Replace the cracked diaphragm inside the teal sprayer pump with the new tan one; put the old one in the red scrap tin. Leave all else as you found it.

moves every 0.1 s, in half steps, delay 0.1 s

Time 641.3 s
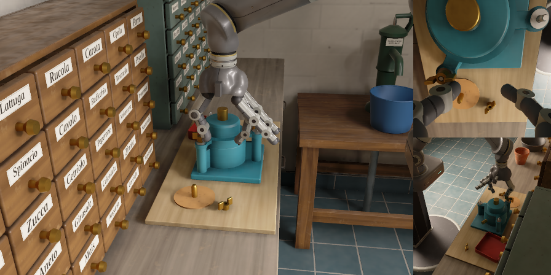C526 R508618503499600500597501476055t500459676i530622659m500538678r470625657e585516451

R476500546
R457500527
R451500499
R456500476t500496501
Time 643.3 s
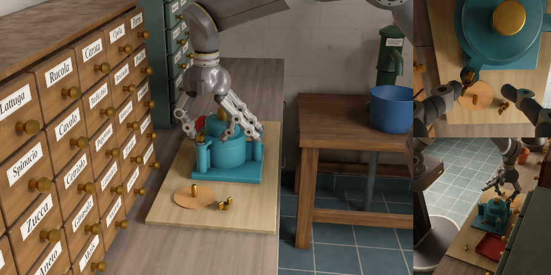C526 R498618501500600500597500475055t500459676i530622659m500538678r470625657e578521451

R546498494
R545500518t500502500
R531500538t500504500
R511500554
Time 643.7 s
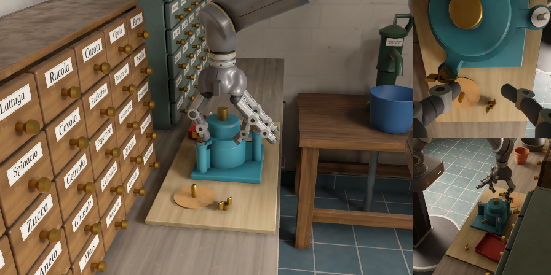C526 R507617500499600500597501476057t500458676i530622659m500538678r470625657e585516449

R482500551t500503500
R464500535
R460502514
R466500499t500499500
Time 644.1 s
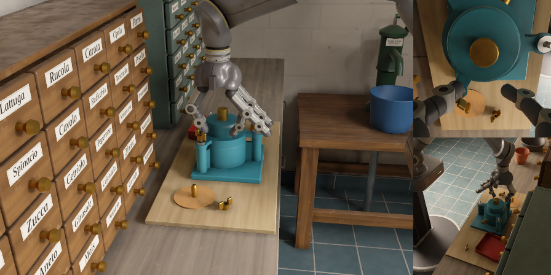C526 R503617509500600500597500476052t500462676i530622659m500538678r470625657e580518454

R468498497500500498500
R467498501499500496500
R467502493t500499500
R475504484499500496500
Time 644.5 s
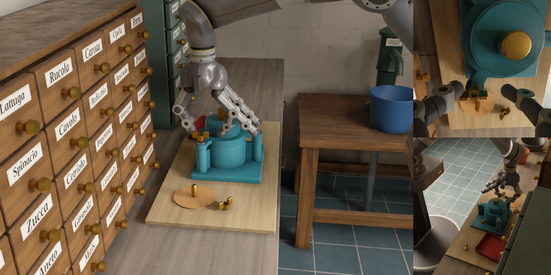C526 R495617509502600500597498475053t500461676i530622659m500538678r470625657e574523455

R485502484
hold
hold
hold
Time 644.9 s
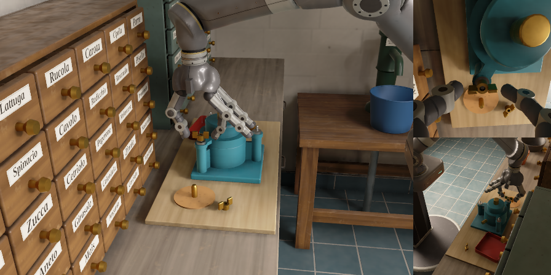C526 R493618506504600499597496476054t500461676i530622659m500538678r470625657e571527455

R500500500500490502500t500504500i500502498m500496500
R500502500500480500500t500505500m500495500
R502500500500486500500m500495500
Rt500505500i500503497m500495500
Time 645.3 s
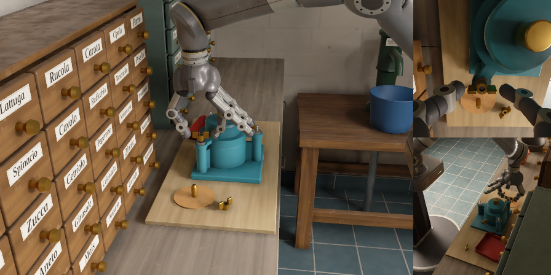C526 R493618506504600500599496485046t500464676i530621660m500534678r470625657e572526456

Rt500505500m500495500
Rt500502499m500497499
R500494500t500510498i500501499m500486496r500497502
R500488500t500515495i500497503m500477492r500493506
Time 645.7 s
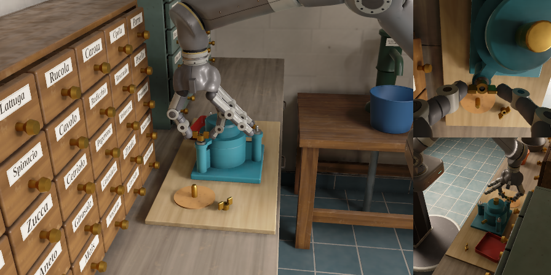C526 R493618506504600500599496485039t500468675i530621661m500530677r470624658e572525456

R500478500t500517495i500493505m500476492r500492507
R502470500i500492506r500492506
R507464495t500515496i500492506m500478493r500492506
R515468489500502500500t500514496i500492505m500479493r500492506
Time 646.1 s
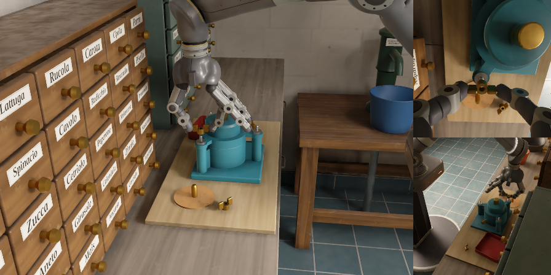C526 R493613506504600500599496485036t500469675i530614666m500529677r470615665e573524456

R528490477t500513496i500492505m500480494r500492505
R540516466500504500500i500495503r500492505
R550538458500506498500t500512497i500494503m500481495r500496503
R553554456500506498500i500494503r500495503
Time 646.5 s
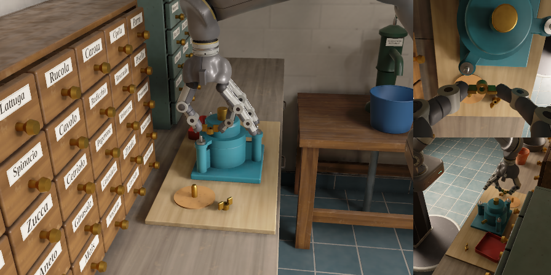C526 R502614499504600500598496482036t500469675i530605672m500529677r470606671e581518451

R551566456500504500500r500496502
R550570460500504500500t500511497i500495502m500482495r500501499
R547572463500506500500i500495502m500484495
R540572468500506498500t500510497i500495502m500485495
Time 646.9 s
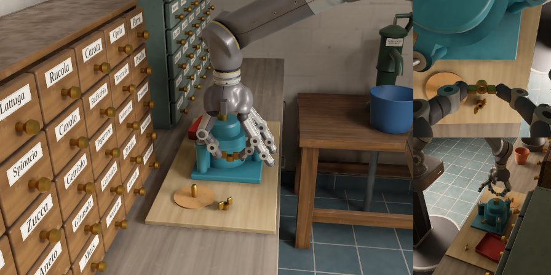C526 R512628491503600499598497478036t500469675i530599675m500529678r470599675e586517445

R528564477500504498500t500509498m500486496
R515552487
R508540493498502500500
R502528498
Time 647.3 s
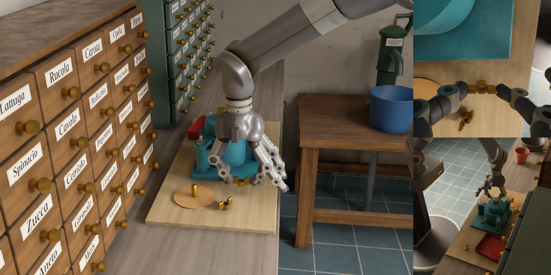C526 R517641486504600499597496476037t500469676i530595676m500529678r470603674e585520441

R502518500
R500510500t500509498m500487497
hold
Rt500508498
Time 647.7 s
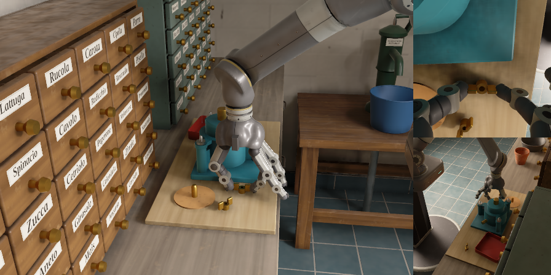C526 R517645486504600499597496475037t500469676i530595676m500529678r470603674e583522440

Rm500488496
Rt500507498
Rt500505499m500491498r500504497
Rt500502500m500497500r500502499
R502502500t500499500m500501500r500501500
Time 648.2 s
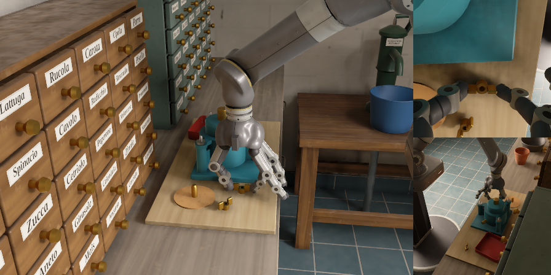C526 R517645486504600499597496475037t500469676i530595676m500529678r470602674e583522440

Rt500498500m500502500
R500500500t500497500m500503500
R500494500t500495500m500504500r500499500
R500488500t500487500i500514493m500512500r500511493
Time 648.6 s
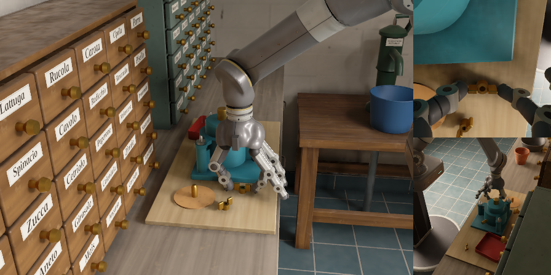C526 R517645486504600499597496475042t500467676i530595676m500532678r470603673e583522440

R500482500i500520489r500514491
R500476502i500522486r500513491
R499460504i500515489r500508494
R498442508500502500500i500511491r500508493
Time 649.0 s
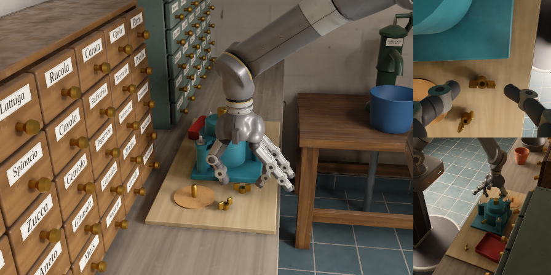C526 R517640486504600499597496475064t500456676i530615665m500543678r470615665e585520441

R495422521500504500500i500507494r500508493
R490410537500506500500
R486410552500506500500
R484416564500506500500i500501499
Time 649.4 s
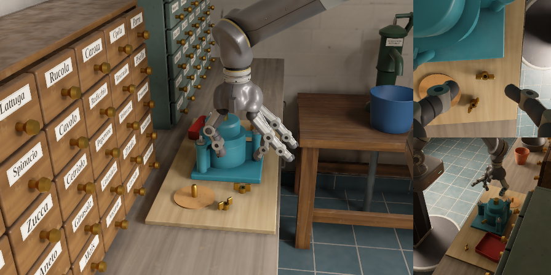C526 R515622492503600499596496472065t500455676i530624658m500543678r470620661e590515444

R481424576500506500500r500505496
R479434584500506500500
R478446589
R476460589502504500500
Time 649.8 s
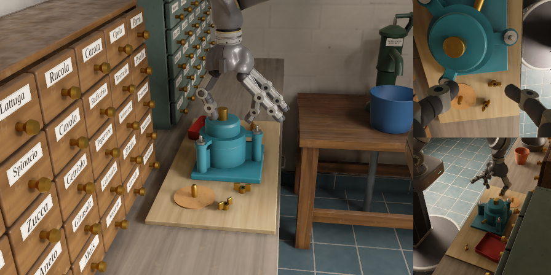C526 R511604512503600499595497468066t500454676i530624657m500543678r470624657e586513456

R480482571502504502500
R489500549500504502500
R495504523
hold
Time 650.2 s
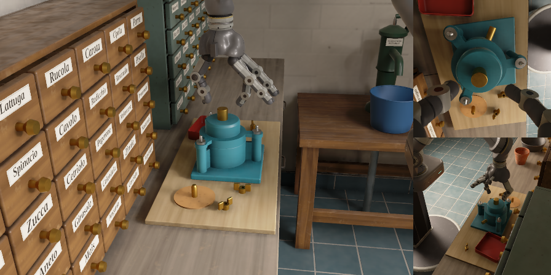C526 R508602524503600498594497465066t500454676i530624657m500543678r470625657e580516462

R500500498
hold
R500502500t500504500m500496500
R500518500t500512500m500488500
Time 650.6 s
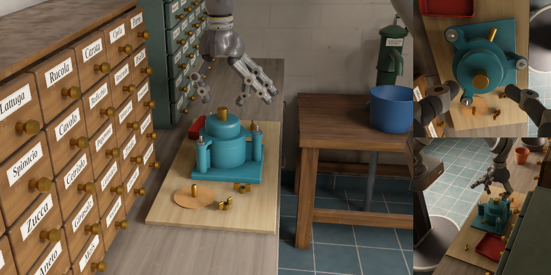C526 R508602523502600499594497465066t500454676i530624657m500543678r470625657e580516462

R500534500m500488500
R500536500t500512500m500488500
R500528500t500512500m500487500
R502520500t500512500m500487500
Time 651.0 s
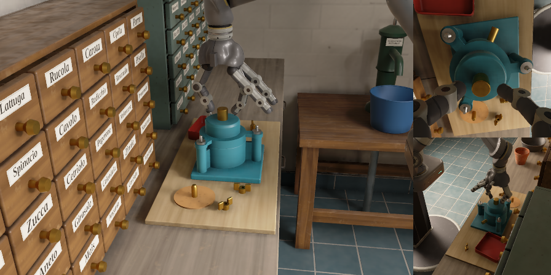C526 R508610523502600499594497465037t500468676i530624657m500529678r470625657e578518461

R500512500t500508500m500497500
R500506500t500507498i500498502m500490496r500498502
Rt500514495i500496504m500479491r500495505
Rt500522491i500493506m500467484r500493506
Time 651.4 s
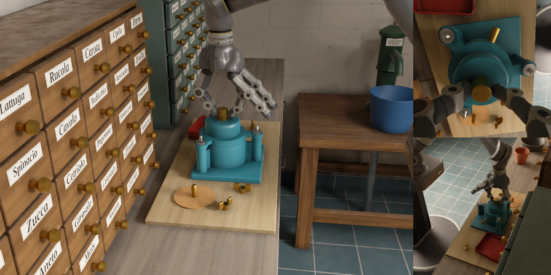C526 R508611523502600499594497465024t500474676i530624658m500521677r470624657e578518461

R500498500t500524489i500492506m500466483r500492507
R500494500t500525489i500492506m500465483r500492506
R500490500i500492506r500492506
R500482500i500492505r500492506
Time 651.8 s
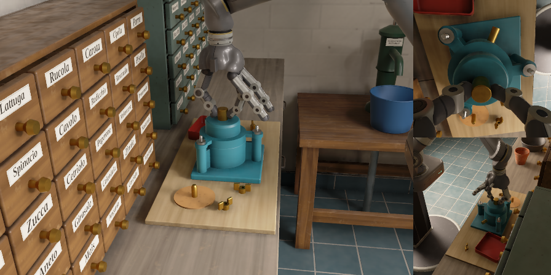C526 R508611523503600499594497465021t500476675i530615665m500520677r470615665e578518461

R500476502t500524490i500492505r500492505
R502474500i500492505r500494504
R502468500i500492505r500497502
R500464500i500492505r500496502
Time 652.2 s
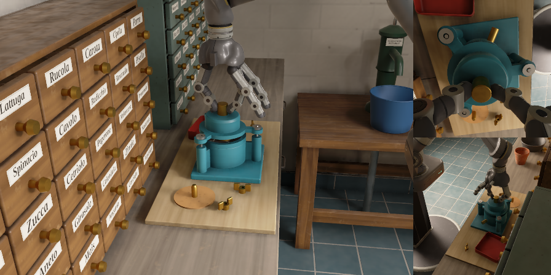C526 R508606523502600499594497465021t500476675i530604672m500520677r470606671e579517461

R498464498i500492504r500497501
R499464487500498500500
R498464473500496500500i500496502r500497502
R493470449500494500500i500497501m500466483r500494503
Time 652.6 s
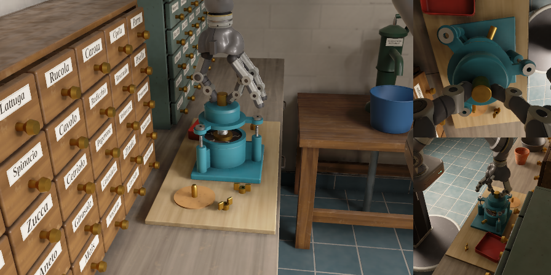C526 R507600522502600499594497466021t500476675i530597675m500520677r470603673e581516461

R487478428500494500500
R483488408500492500500r500498501
R484494398500490500500r500498501
R484502396500490500500
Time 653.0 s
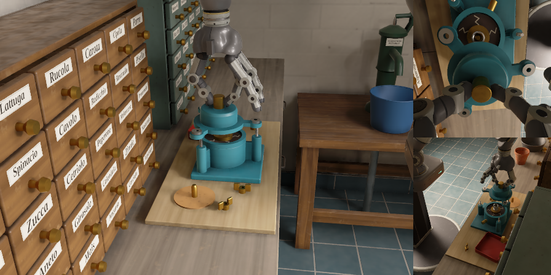C526 R504597504502600499596498472021t500476675i530594676m500520677r470598675e586514455

R484508398500492500500
R484512398500492500500
R484514398500490500500
R484518398500490500500
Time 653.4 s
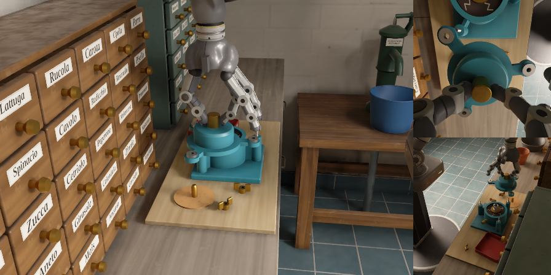C526 R500599481502600500598498478021t500476675i530594676m500520677r470597676e589514446

R483522400498490500500
R485526400498490500500
R485530400500490500500
R485532402500490500500
